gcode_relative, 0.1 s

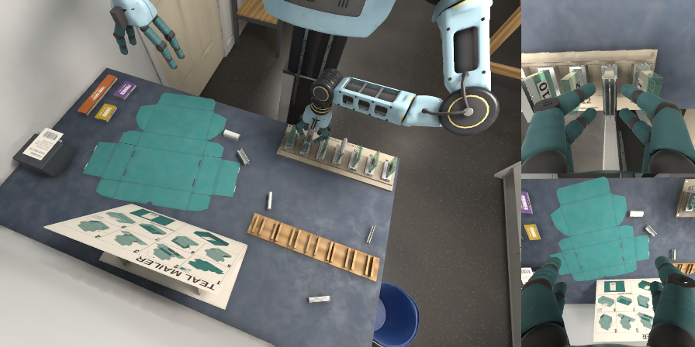R 333 -341 410, 0 0 -100, 0 100 0, 112, tips 19 -66 131, 19 66 131, -19 66 131, -19 -66 131. L 204 80 113, -1 1 -100, -4 -100 -1, 30, tips 18 23 131, 19 -23 131, -19 -23 131, -19 23 131. Base. Camera 736 78 830, -41 -14 -90, -35 94 2

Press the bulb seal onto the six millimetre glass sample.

T2 G91 G1 X9.8 Y-2.3 Z4.9 A-0.3 B-0.1 C0.7 S34.0
